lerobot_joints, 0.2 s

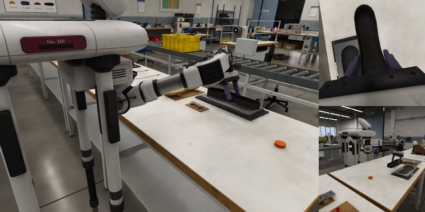R joints 52 112 -90 89 88 -107 -57, 780 -161 952, 0 -49 -87, -100 0 0, 63. Torso joints 520. Base. Camera -129 -740 1320, 56 73 -39, 80 -60 2
{"j1.pos": 52.0, "j2.pos": 111.8, "j3.pos": -90.4, "j4.pos": 89.1, "j5.pos": 87.7, "j6.pos": -107.4, "j7.pos": -56.7, "grip.pos": 57, "t1.pos": 520.4, "forward.pos": 0.0, "left.pos": 0.0, "turn_left.pos": 0.0}

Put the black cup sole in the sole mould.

{"j1.pos": 41.2, "j2.pos": 110.0, "j3.pos": -94.4, "j4.pos": 76.9, "j5.pos": 85.4, "j6.pos": -107.2, "j7.pos": -58.3, "grip.pos": 49, "t1.pos": 519.7, "forward.pos": -0.1, "left.pos": 0.0, "turn_left.pos": 0.0}
